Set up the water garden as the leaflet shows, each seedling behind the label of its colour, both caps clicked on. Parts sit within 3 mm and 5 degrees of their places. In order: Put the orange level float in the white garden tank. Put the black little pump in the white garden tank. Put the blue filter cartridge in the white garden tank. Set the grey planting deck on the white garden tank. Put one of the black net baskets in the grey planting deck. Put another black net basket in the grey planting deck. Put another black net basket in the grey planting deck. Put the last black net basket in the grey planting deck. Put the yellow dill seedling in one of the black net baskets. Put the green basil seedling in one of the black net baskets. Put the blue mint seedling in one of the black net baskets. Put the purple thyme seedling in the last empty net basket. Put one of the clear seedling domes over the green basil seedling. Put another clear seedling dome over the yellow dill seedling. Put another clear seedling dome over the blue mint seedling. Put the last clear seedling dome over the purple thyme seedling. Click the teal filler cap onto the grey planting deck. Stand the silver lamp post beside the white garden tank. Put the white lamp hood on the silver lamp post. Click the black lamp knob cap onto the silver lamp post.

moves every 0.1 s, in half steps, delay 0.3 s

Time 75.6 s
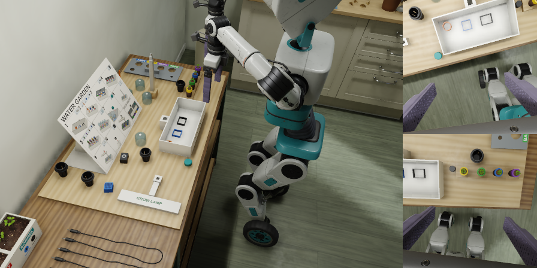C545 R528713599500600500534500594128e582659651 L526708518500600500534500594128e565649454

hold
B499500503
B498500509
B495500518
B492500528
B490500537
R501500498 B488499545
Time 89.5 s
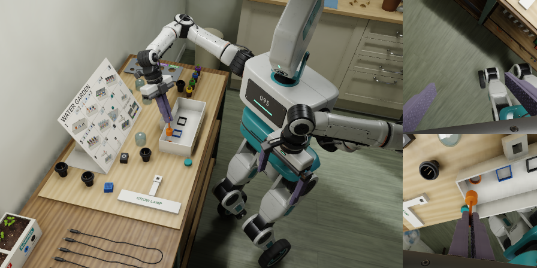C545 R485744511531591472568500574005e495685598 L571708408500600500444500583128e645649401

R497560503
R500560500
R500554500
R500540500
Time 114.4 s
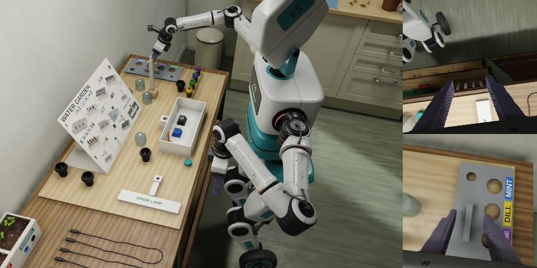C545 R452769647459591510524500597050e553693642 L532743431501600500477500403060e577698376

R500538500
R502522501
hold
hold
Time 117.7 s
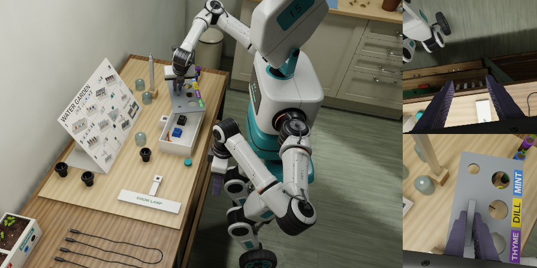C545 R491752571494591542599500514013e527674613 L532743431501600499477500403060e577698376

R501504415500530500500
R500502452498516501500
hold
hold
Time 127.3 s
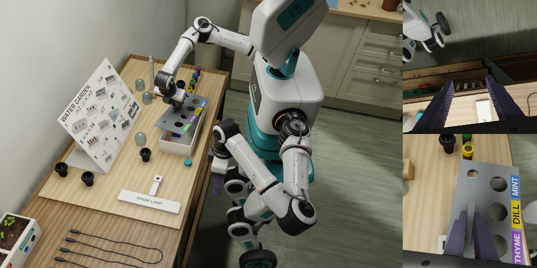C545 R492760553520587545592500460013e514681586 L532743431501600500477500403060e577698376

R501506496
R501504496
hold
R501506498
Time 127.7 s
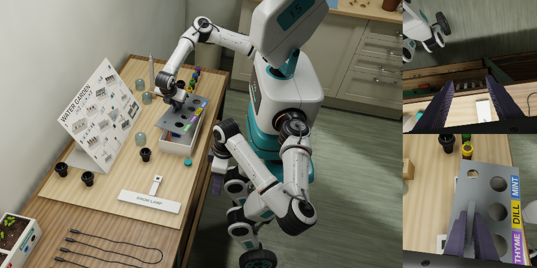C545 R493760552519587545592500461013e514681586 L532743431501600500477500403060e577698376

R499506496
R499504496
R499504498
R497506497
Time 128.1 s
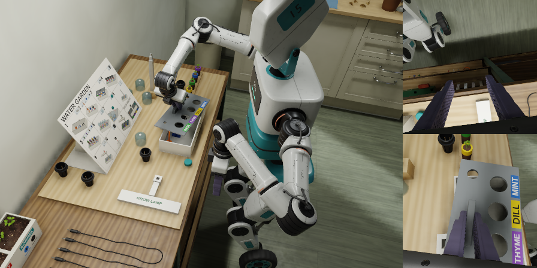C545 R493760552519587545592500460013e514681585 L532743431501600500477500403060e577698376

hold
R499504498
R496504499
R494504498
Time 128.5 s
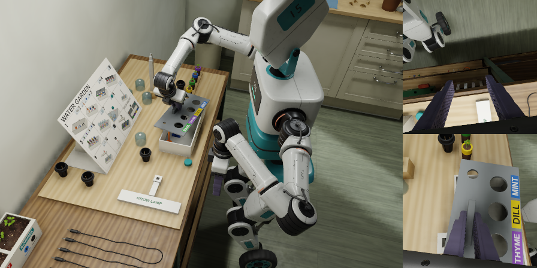C545 R492760551520587545592500460013e514682584 L532743431501600500477500403060e577698376

R496506499
R498506501
hold
R497504503
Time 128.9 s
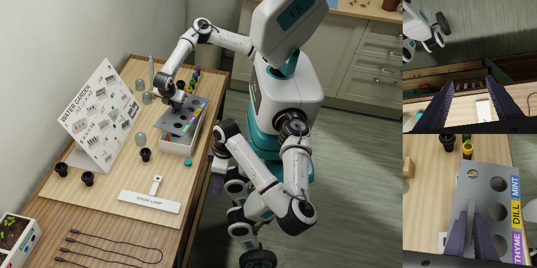C545 R492760551520587545592500460013e514682584 L532743431501600500477500403060e577698376

R496506505
hold
R497504503
hold
R499506504
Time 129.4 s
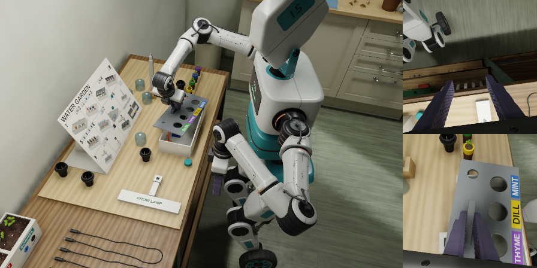C545 R491760552520587545592499460013e514682584 L532743431501600500477500403060e577698376

R499506504
R499504504
R499504504
R499506504
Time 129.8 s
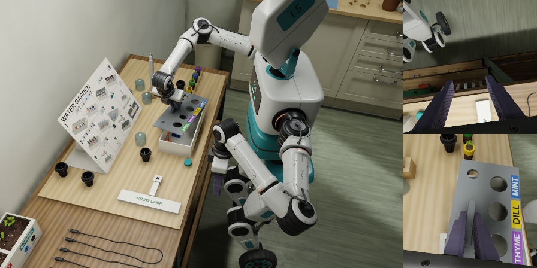C545 R491760552521587545592499460013e514682584 L532743431501600500477500403060e577698376

R501506504
hold
R501504502
R499504502
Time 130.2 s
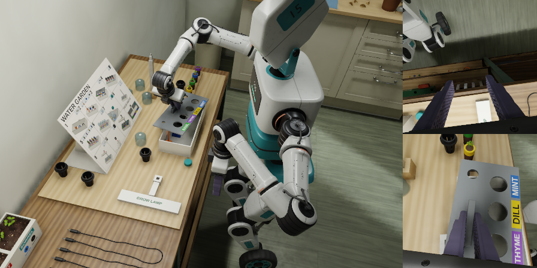C545 R491760553521587545592499460013e514682585 L532743431501600500477500403060e577698376

R498504501501498502500
R498506501
hold
hold
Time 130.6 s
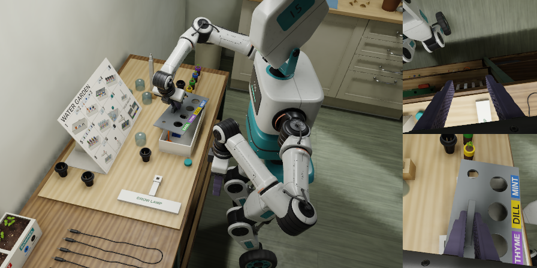C545 R491760553520587545592499461013e514682585 L532743431501600500477500403060e577698376

R497504503
R499504504
R503504503
hold
R501506502
R501506502
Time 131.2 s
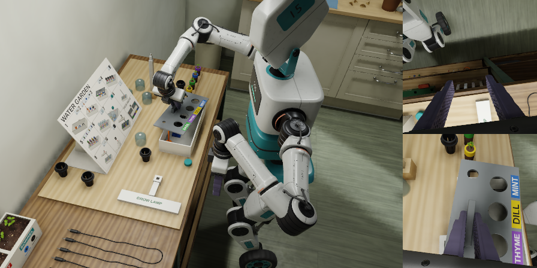C545 R491760553520587545592499461013e514682585 L532743431501600500477500403060e577698376

R504504501
R504504499
hold
R502506501
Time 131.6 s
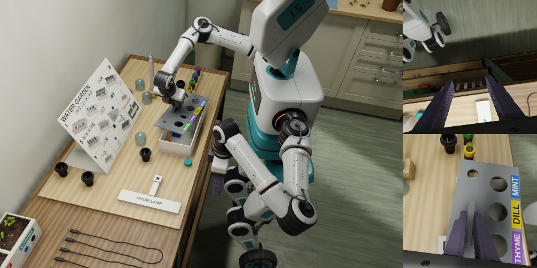C545 R492760553520587545592499461013e514682586 L532743431501600500477500403060e577698376

R502506499
R502504499
R501504498
R503504497
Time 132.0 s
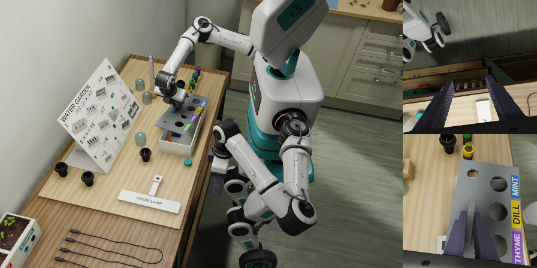C545 R493760553519587545592500461013e514681586 L532743431501600500477500403060e577698376

hold
R501506496
hold
R501504498
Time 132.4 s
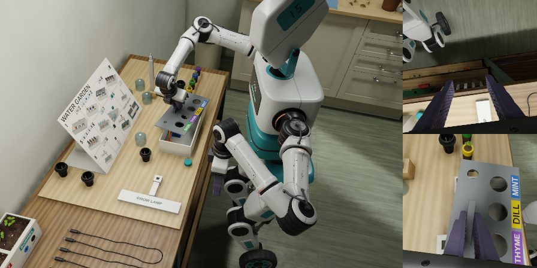C545 R493760553519587546592501461013e514681586 L532743431501600500477500403060e577698376

R501504496
hold
R499506498
R499506498
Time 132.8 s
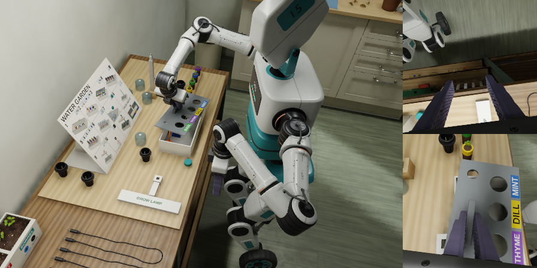C545 R493760552519587546592500461013e514681585 L532743431501600500477500403060e577698376

R499504498
R499504498
R496504499
R496506499
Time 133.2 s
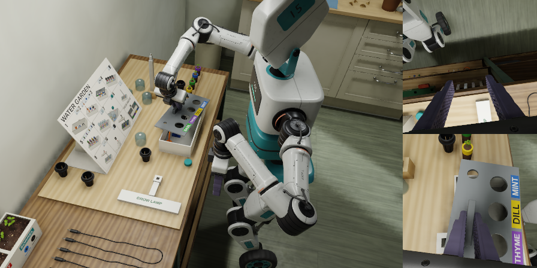C545 R493760552519587546592500461013e514681585 L532743431501600500477500403060e577698376

hold
R498504499
R496504499
R496506501
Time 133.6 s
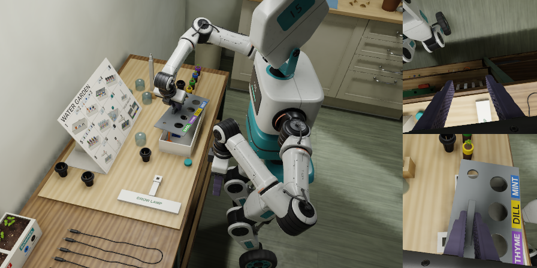C545 R492760551519587546592500461013e514682584 L532743431501600500477500403060e577698376

R496504501
R497504503
R497506503
R497506503
hold
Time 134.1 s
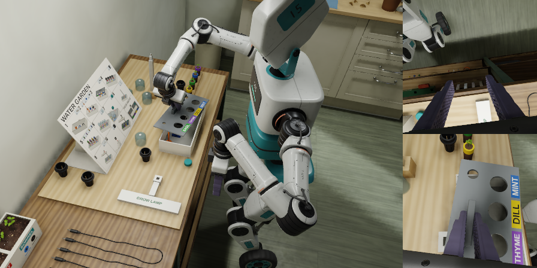C545 R492760551520587545592500461013e514682584 L532743431501600500477500403060e577698376

R497504503
R496504505
R496506505
hold
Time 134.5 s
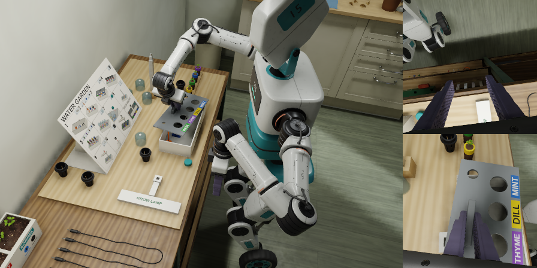C545 R491760552520587545592499461013e514682584 L532743431501600500477500403060e577698376

R499504504
hold
R501504504
R501506504
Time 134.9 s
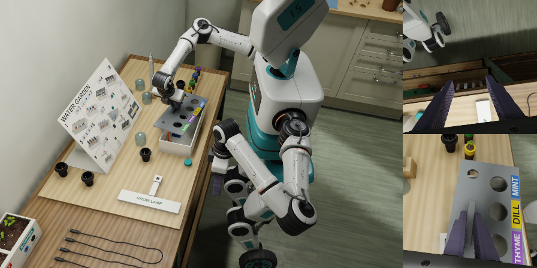C545 R491760552520587545592499461013e514682584 L532743431501600500477500403060e577698376

hold
R499504502
hold
hold
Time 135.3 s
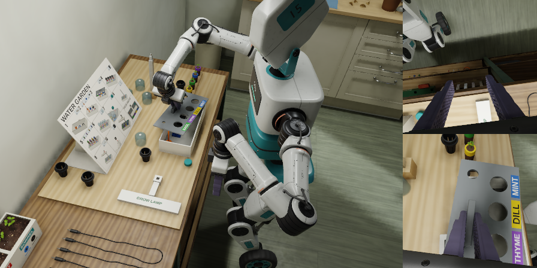C545 R491760553520587546592499461013e514682585 L532743431501600500477500403060e577698376

hold
R498506501
R499506502
hold
R501504502
R503504503
R503506503
R502504501
R502504501
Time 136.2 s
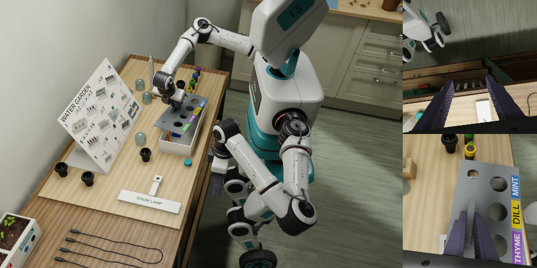C545 R491760553520587546592499461013e514682585 L532743431501600500477500403060e577698376

R502506499
R502504499
R503504497
R503506497
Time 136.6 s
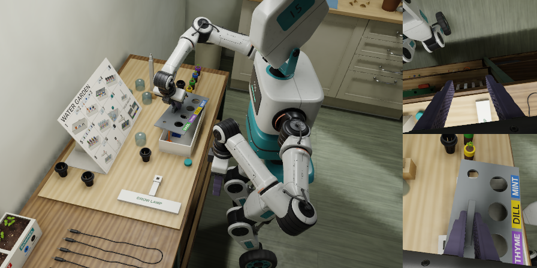C545 R492760553520587546592499462013e514682586 L532743431501600500477500403060e577698376

R501506496
R497504497
hold
R498506499500502500500
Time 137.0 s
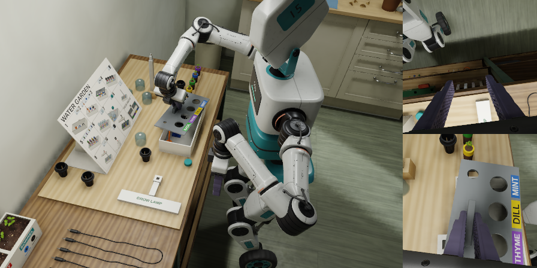C545 R492760553519587546592500461013e514682585 L532743431501600500477500403060e577698376

R499506502500504500500
R500504500500500500500
R500504500500494500500
R499506502500492500500
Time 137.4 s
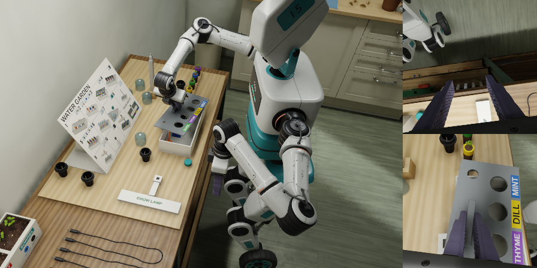C545 R492760552519587545592500461013e514682585 L532743431501600500477500403060e577698376

R498506501500498500500
R498506499502504501500
R498504499502506501500
hold
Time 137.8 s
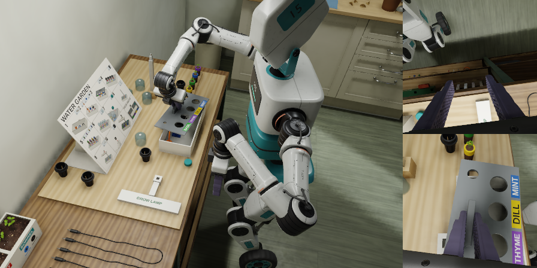C545 R492760552519587546593499463013e514682585 L532743431501600500477500403060e577698376

R501504502500502500500
hold
hold
R500508500500498500500
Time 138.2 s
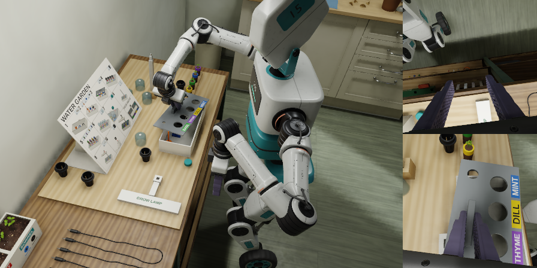C545 R492760552520587545592500460013e514682585 L532743431501600500477500403060e577698376

R500514500500496500500
R500518500
R498522499
hold
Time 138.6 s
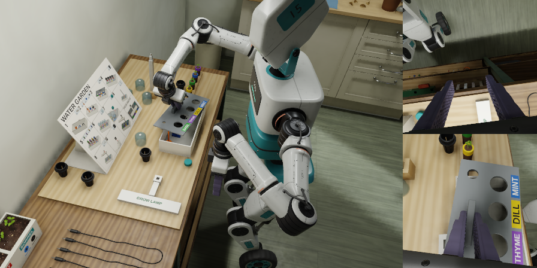C545 R492760552520587545592500460013e514682585 L532743431501600500477500403060e577698376

hold
R498526499
R498530499
R500532500
